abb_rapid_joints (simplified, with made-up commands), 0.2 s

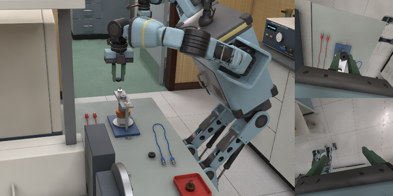R joints 60 115 -6 127 123 -96 31, 305 -421 215, 0 0 -100, 0 -100 0, 110. L joints 147 26 -108 78 -66 90 136, 584 164 174, 1 0 -100, -100 4 -1, 24. Torso joints 359. Base. Camera 901 1500 716, -29 -86 -42, -95 30 4
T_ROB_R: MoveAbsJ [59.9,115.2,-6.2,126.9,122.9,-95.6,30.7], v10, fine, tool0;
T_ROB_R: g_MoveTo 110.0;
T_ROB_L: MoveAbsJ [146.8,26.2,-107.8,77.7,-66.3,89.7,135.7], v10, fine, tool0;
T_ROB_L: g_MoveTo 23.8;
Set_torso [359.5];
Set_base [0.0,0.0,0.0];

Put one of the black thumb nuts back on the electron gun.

T_ROB_R: MoveAbsJ [59.8,115.3,-6.0,126.8,122.9,-95.7,30.7], v10, fine, tool0;
T_ROB_L: MoveAbsJ [150.3,27.9,-110.5,76.9,-63.8,90.8,150.3], v200, fine, tool0;
T_ROB_L: g_MoveTo 13.9;
Set_base [-0.1,0.1,0.0];
